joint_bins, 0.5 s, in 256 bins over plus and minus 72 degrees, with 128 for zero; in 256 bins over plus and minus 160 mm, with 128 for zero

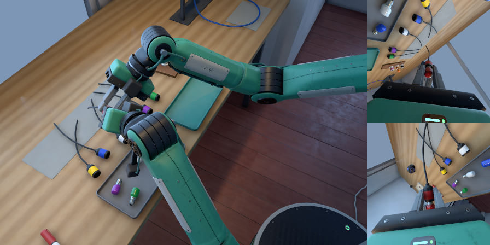R joints 59 2 -27 73 -135 78 93, 797 21 1007, 47 58 -66, -65 -27 -71, 25. L joints 47 4 -21 94 -155 77 136, 767 47 1023, 74 -43 -52, 68 44 59, 21. Torso joints 581. Camera 457 411 1578, 20 -57 -80, -95 -33 0

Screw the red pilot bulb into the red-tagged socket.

128 128 128 128 128 128 128 31 138 147 104 129 141 117 66 41 128
